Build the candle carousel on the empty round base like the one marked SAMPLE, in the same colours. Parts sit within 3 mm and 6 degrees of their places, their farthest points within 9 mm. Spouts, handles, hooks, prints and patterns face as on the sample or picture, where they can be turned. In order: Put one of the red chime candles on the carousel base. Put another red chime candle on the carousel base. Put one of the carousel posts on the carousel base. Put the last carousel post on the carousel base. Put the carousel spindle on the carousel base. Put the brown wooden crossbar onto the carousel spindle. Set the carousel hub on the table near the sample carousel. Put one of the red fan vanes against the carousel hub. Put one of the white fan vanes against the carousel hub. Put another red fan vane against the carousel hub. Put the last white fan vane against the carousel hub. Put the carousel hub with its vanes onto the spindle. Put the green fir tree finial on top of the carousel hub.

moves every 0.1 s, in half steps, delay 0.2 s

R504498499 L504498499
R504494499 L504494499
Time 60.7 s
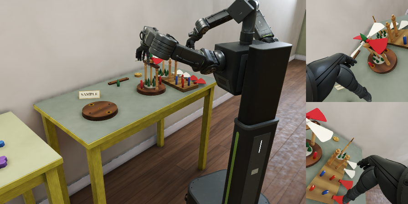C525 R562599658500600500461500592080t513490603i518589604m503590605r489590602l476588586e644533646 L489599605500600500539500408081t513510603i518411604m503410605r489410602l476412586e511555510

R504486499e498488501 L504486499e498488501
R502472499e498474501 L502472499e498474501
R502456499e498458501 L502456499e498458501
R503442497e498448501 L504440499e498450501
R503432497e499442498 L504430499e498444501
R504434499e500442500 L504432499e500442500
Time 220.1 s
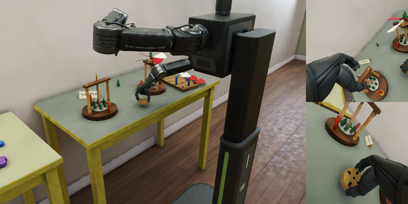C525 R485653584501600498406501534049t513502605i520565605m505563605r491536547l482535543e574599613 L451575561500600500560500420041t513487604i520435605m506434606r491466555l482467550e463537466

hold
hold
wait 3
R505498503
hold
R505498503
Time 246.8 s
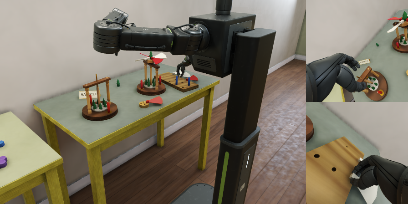C525 R551650689496600497441500581009t513528604i520550605m506550606r492535548l482535543e619558644 L451575561500600500560500420041t513487604i520435605m506434606r491466555l482467550e463537466

R491424457500486500500r499501499
R481426426500474500500
R474432397500464500500
R470444375499458498500
R466456362499454498500
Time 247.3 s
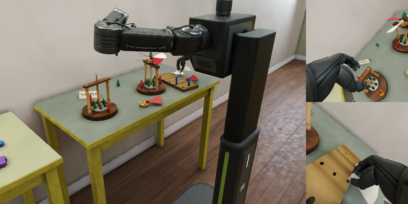C525 R549636682496600497434499575009t513528604i520550605m506550606r491536547l482535543e627550643 L451575561500600500560500420041t513487604i520435605m506434606r491466555l482467550e463537466

R464466356499452498500e506488498
R461474353500450500500e494488502
R460480351500450500500
R460486351500448500500
R458490350500450500500
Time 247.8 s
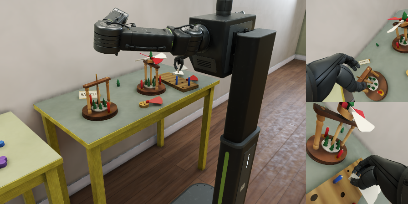C525 R542628655498600497414500551009t513528604i520550605m506550606r491536547l482535543e629548643 L451574561500600500560500420041t513487604i520435605m506434606r491466555l482467550e463536466

R456492352500450500500
R452496352500452500500e427504514
R449498355500452500500
R442504359500454500500
R431508366500456500500
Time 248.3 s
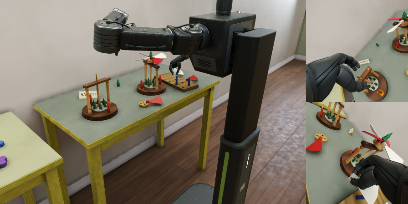C525 R533627626499600498402500520009t513528604i520550605m506550606r491536547l482535543e618549645 L452575561500600500560500420041t513487604i520435605m506434606r491466555l482467550e463537466

R420516376500458500500e367520495
R406522391501462502500e355518484
R391530406501468502500
R380536424501472502500
R375544440501476502500
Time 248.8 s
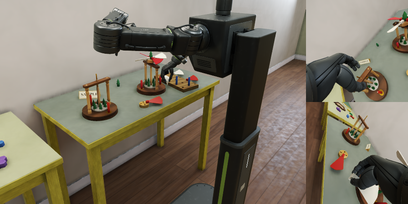C525 R518629601501600498401500490009t513528604i520550605m506550606r491536547l482535543e592552644 L451574561500600500560500420041t513487604i520435605m506434606r491466555l482467550e463537466

R373550454501480502500
R384552465501484504500e382518436
R402554476501488504500e403526438
R431550486e437536451
R461544495e467540468
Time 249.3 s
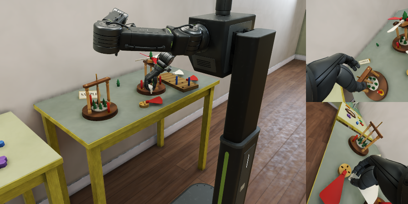C525 R493639590501600499403501475009t513528604i520550605m506550606r491536547l482535543e566556632 L451575561500600500560500420041t513487604i520435605m506434606r491466555l482467550e463537466

R484532501e491536484
R497518503501500502500e500524494
Rt502513496i498492497m499491496
hold
R503500501
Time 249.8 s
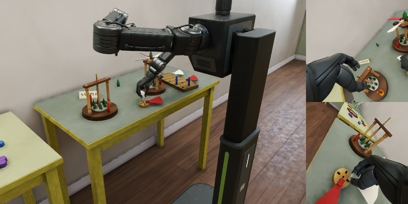C525 R486646589500600499404500472009t513528604i520550605m505550606r491536547l482535543e562562628 L451574561500600500560500420041t513487604i520435605m506434606r491466555l482467550e463537466

hold
hold
hold
hold
R503498503
hold
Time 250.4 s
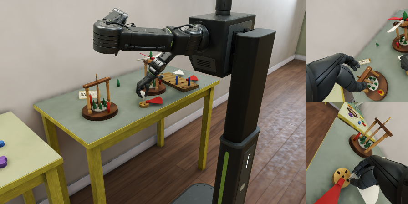C525 R486647589500600499404500472009t513527605i519549605m505549606r491536547l482535543e562562628 L451575561500600500560500420041t513487604i520435605m506434606r491466555l482467550e463537466

hold
Rt500514496i499493498
R504498499
hold
R504500499500498500500t501517494i499492497m500492496
R504504499497492497500t501522492i498490496m500490495e487492493
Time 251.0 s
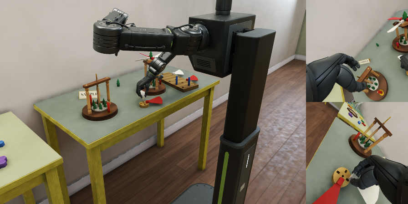C525 R486647589500600499404500472009t513527605i520549605m505549606r491536547l482535543e562562629 L451575561500600500560500420041t513487604i520435605m506434606r491466555l482467550e463537466

R501510497494488495500t502522491m500489494e482492489
R499512498494488495500t502522491e486498490
R500512500i499490496e493510492
R502512499m498490495e501516496
R504512499e505522496
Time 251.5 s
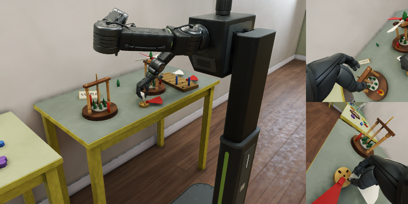C525 R485648589502600497406501467008t513528604i519549605m507549605r491536547l482535543e561562627 L451575561500600500560500420041t513487604i520435605m506434606r491466555l482467550e463537466

R504514499e505524496
R504516499e507528496
R504518501e507530496
R504524501e506532494
R504528501
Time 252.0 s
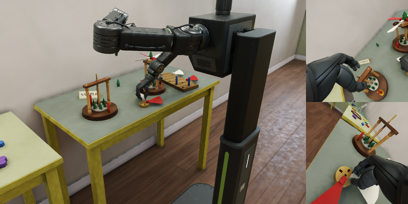C525 R485650589502600496406501466008t513528604i520549605m506548605r491536547l482535543e562566627 L451574561500600500560500420041t513487604i520435605m506434606r491466555l482467550e463537466

R504526499
hold
hold
hold
hold
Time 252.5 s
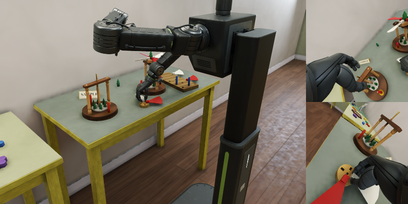C525 R485654589502600497406501466008t513527604i520549605m506548605r491536547l482535543e563569626 L451574561500600500560500420041t513487604i520435605m506434606r491466555l482467550e463537466

R504504499
R504498499
R504496499
hold
R506496500500506500500
R508496500500512500500
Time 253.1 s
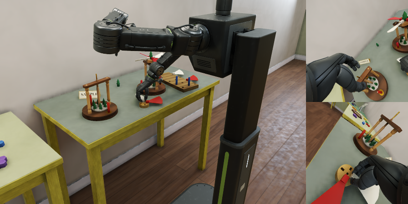C525 R485654589503600497406501466008t513527604i520549605m506548605r491536547l482535543e563569626 L451575561500600500560500420041t513487604i520435605m506434606r491466555l482467550e463537466

R510498499500524500500
R510498499500534500500
R511498501500542500500
R509498503501548502500
R509498503501550502500
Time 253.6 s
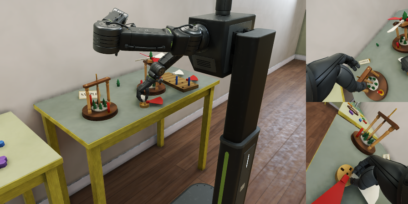C525 R486653589503600496402502479008t513527604i520549605m506548605r491536547l482535543e567574627 L451575561500600500560500420041t513487604i520435605m506434606r491466555l482467550e463537466

R511498501501552502500
R510498499501552502500e512536486
R510498499501552502500
R512498498501550502500
R511498496500550500500
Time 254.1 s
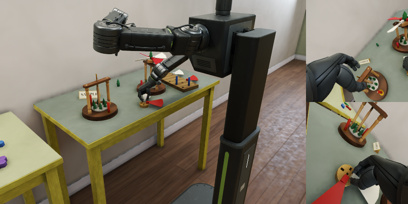C525 R488653589501600496401501514008t513527604i520549605m506548605r491536547l482535543e571583625 L451575561500600500560500420041t513487604i520435605m506434606r491466555l482467550e463537466

R511498496500550500500
R511498496500552500500
R511500496500552500500
R511498495502552499500e487522471
R508498493502550499500e482518468
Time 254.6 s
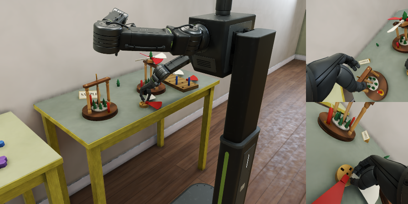C525 R490653589499600495412501548008t513527604i520549605m506548605r491536547l482535543e572589621 L451575561500600500560500420041t513487604i520435605m506434606r491466555l482467550e463537466

R510498493502550499500t503523491e480516469
R507498489500550500500e454480481
R507498489500550500500e422430493
R508498491500550500500e399394491
R508498498502548499500e400390481
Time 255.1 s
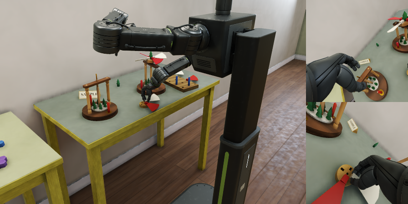C525 R491653587498600496434502575008t513527604i520549605m506548605r491536547l482535543e565588616 L451575561500600500560500420041t513487604i520435605m506434606r491466555l482467550e463537466

R509498503502544499500e421410474
R508496504502538499500t502517494i499493498m499493497e441434472
R507496502500528500500t501506498i500498499m500497499e459456475
R504498499500520500500t500499500i500501500m500501500
R504498499t500499500
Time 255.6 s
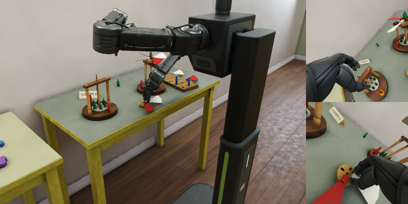C525 R492653586496600497460501592009t513527604i520549605m506549605r491536547l482535543e550572612 L451575561500600500560500420041t513487604i520435605m506434606r491466555l482467550e463537466

Rt500499500i500502500m500502500e489490491
Rt500498500i500502500m500502500
Rt500495500i500505500m500507500r500499501l500500501
Rt500494500i500507500m500508500
Rt500496500r500499505l500498504
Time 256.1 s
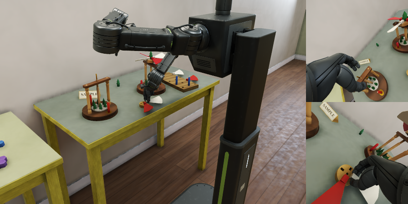C525 R492653586496600498466501594015t513524605i520552605m506552606r491536547l482535543e548569610 L451575561500600500560500420041t513487604i520435605m506434606r491466555l482467550e463537466

Rt500499500m499502500r500499504l500499503
Rl501499505
Rr500500502
Rl501499502
R502492499r500500502l500500501
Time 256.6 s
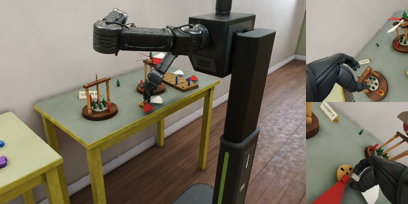C525 R492653586496600498466501594026t513520605i520558605m505559606r491534552l482533548e548569610 L451575561500600500560500420041t513487604i520435605m506434606r491466555l482467550e463537466

R502478499l500500501e494482502
R505464503t500498500i500502500m500502500r500500502e492466507
R511456507e494452514
R524456522e504450528
R543456543e515434543
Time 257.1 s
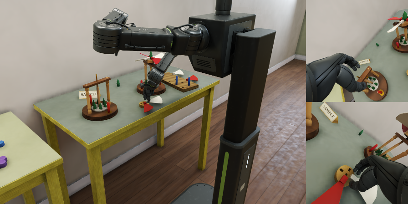C525 R492650586496600498466501594027t513519605i520560605m505559606r491534554l482533550e547565611 L451575561500600500560500420041t513487604i520435605m506434606r491466555l482467550e463537466

R564458566e530428558
R581460586e552428574
R591464598499498498500e572434583
R594466603e587444584
R595468605e594446580
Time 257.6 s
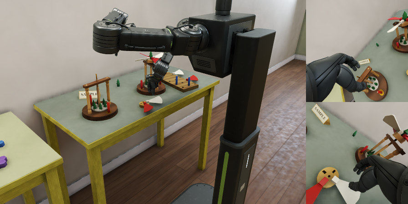C525 R502642597496600498466501594029t513518605i520560605m505560606r491534555l482533550e554552624 L451575561500600500560500420041t513487604i520435605m506434606r491466555l482467550e463537466

R594468607500498500500e609460575
R586468609
R582466615
R574466617500498500500
R567468622500496500500e646488545
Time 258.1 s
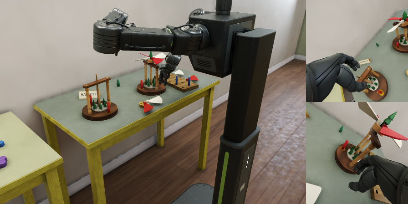C525 R520635619496600497464501593030t513518605i520560605m505560606r491534555l482533550e576543639 L451575561500600500560500420041t513487604i520435605m506434606r491466555l482467550e463537466

R567474622500492500500e660512536
R575484621500488500500e671534525
R584496616501484502500e670542508 Le499498503
R593508612501480502500e665544493
R598514608503480501500e653544480
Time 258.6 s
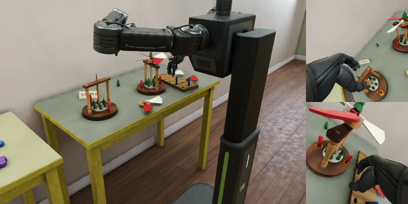C525 R534630643496600496460502591030t513518605i520560605m505560606r491534555l482533550e608544646 L451574561500600500560500420041t513487604i520435605m506434606r491466555l482467550e463537466

R601520605503480501500
R599524597502480499500
R592530589502480499500
R579534572502484499500
R560538553501488502500
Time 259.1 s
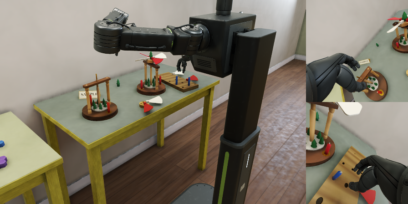C525 R553634665496600496447502585030t513518605i520560605m505560606r491534555l482533550e633550641 L452574561500600500560500420041t513487604i520435605m506434606r491466555l482467550e463537466

R539540532
R521536514500496500500
R508528504
hold
hold
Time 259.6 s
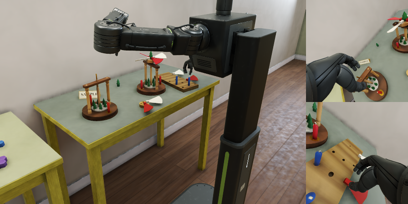C525 R563642674496600496441501581030t513518605i520560605m505560606r491534555l482533550e636552640 L452574561500600500560500420041t513487604i520435605m506434606r491466555l482467550e463537466

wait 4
R499498498
hold
hold
R499512498
R499524498501500502500t500504500i500497500m500496500
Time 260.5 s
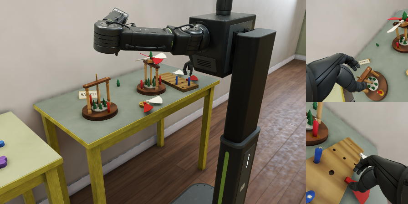C525 R562643674497600496441501581030t513518605i520560605m505560606r491534555l482533550e635552640 L451574561500600500560500420041t513487604i520435605m506434606r491466555l482467550e463537466

R499536498t500505499i500498500m500497499
R499540498t501509498i500496499m500496498r500500499l501500499
R501534497t500504500i500496500m500495500r500500501l501500500
R501526497i500496501
R501514497t499501501i500496501m500496501r500500501
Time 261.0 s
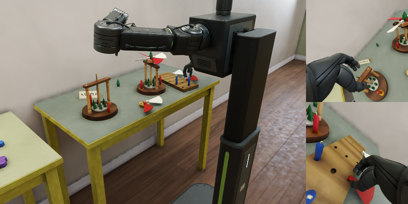C525 R562649674496600496441501581018t513525604i520556605m505555605r491534555l482533550e633556641 L451575561500600500560500420041t513487604i520435605m506434606r491466555l482467550e463537466

Rt500503500i500494500m500495500
Rt500504500i500493499m500495500
Rt500501500i500493500
Rt500502499i500498499m500498499
Rt501508498i499497499m500497498r500500499l500500499
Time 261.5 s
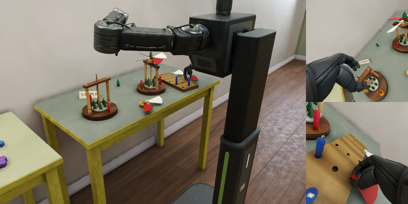C525 R562651674496600496441501581011t513526605i521550606m505550606r492534556l483533550e632557641 L451574561500600500560500420041t513487604i520435605m506434606r491466555l482467550e463537466

Rt501514496i498495498m500495497r500500497l500500498
Rt502515495i498494497m500494497
Ri499492497m499493497r500500498l501500498
Rr500500498l501500498
R502492499r500500498
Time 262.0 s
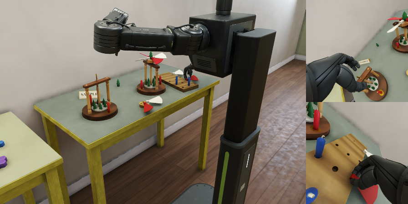C525 R562651673496600496441501581009t513527604i520550605m505550605r492534553l483533548e632557641 L451574561500600500560500420041t513487604i520435605m506434606r491466555l482467550e463537466

R502478499t501514496r500500498l500500498
R501464497
R498452494500498500500r500500498l500500498
R490444482500492500500
R481438464502484499500
R465432440502474499500r500501498l500501499
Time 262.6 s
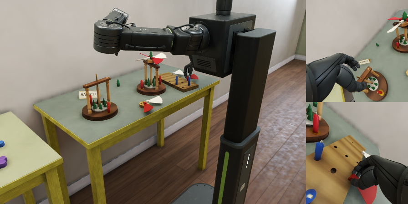C525 R562646673496600496441501580009t513527604i521549605m505549605r492534550l482533545e635554640 L452574561500600500560500420041t513487604i520435605m506434606r491466555l482467550e463537466

R454430418502464499500
R442430401500458500500
R439436391500452500500
R437442383500450500500e476476511
R436448382500450500500e467476514
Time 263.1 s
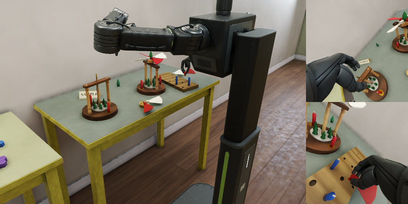C525 R554633660497600496425500567009t513527604i521549605m505549605r492535548l482534544e637550640 L452574561500600500560500420041t513487604i520435605m506434606r491466555l482467550e463537466

R438456379500450500500
R439466378500450500500
R438476375502450499500
R438486373502450499500
R434498374502450499500e399502519
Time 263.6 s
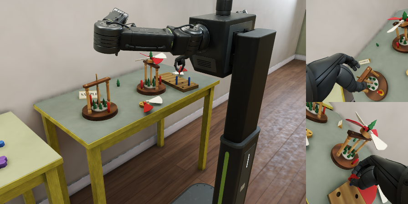C525 R541623636499600497407500537009t513527604i521549605m505549605r492535548l482534544e629546643 L451574561500600500560500420041t513487604i520435605m506434606r491466555l482467550e463537466

R431510377500452500500e385506515
R422522384500454500500e371512509
R414532391501458502500e361522499
R404538400501462502500
R396542413501468502500
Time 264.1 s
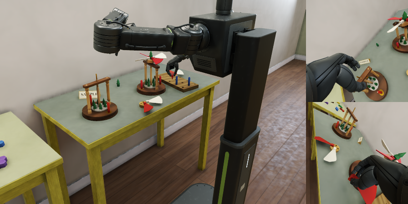C525 R527625612501600498400501504009t513527604i521549605m505549605r492535548l482534544e606548646 L451575561500600500560500420041t513487604i520435605m506434606r491466555l482467550e463536466

R388544423501472502500
R383548434501474502500
R382548442501478502500e366524445
R385550452501480502500e372518437
R396548463503484503500m500494498r500501499l500501499e390518436
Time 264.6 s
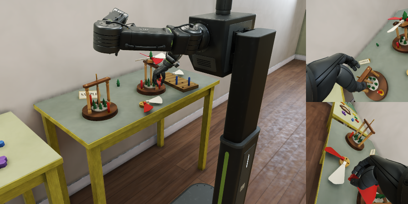C525 R505634595501600499402501482009t513527604i521549605m505549605r492535548l482534544e577554639 L451575561500600500560500420041t513487604i520435605m506434606r491466555l482467550e463536466

R415546474503488503500e415524442
R440540483e447534456
R466536492501496502500e475538472
R487526498
R498516501
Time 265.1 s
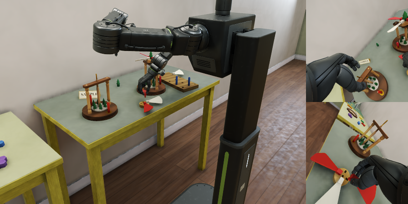C525 R486643588501600500404501473009t512527604i521549605m505550606r492535547l482535543e561559628 L451575561500600500560500420041t513487604i520435605m506434606r491466555l482467550e463537466

hold
R503502501
hold
hold
hold
